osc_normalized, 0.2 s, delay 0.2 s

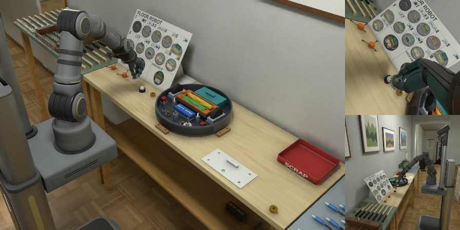R 482 211 106, 0 1 -100, 95 30 0, 8, tips 13 29 105, 20 50 105, 6 50 105. Base. Camera -317 -985 922, 52 62 -59, 76 -65 1

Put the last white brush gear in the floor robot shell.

[-0.010, -0.247, -0.001, -0.007, -0.007, 0.150, 1.00, 0.000, 0.000, 0.000, 0.000, 0.000, 0.000, 0.000, 0.000, 0.000, 0.000, 0.000, 0.000]
